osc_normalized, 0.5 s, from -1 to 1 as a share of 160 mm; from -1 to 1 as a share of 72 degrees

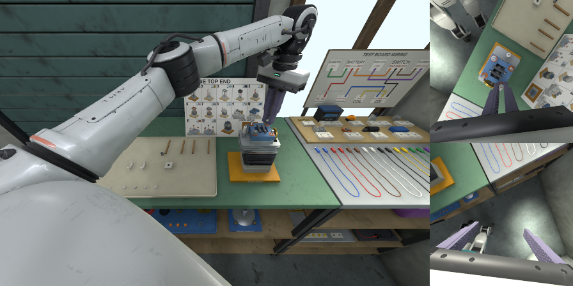R 405 -302 299, 0 0 -100, 0 -100 0, 128. L 600 131 232, 0 0 -100, 29 96 0, 13. Base. Head 34 42. Camera 139 47 505, 62 42 -67, 56 -83 0

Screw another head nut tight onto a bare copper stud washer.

[0.000, 0.000, 0.000, 0.000, 0.000, 0.000, -1.00, 0.000, 0.002, -0.001, 0.002, 0.001, 0.765, 0.70, 0.000, 0.000, 0.000, 0.000, 0.000]
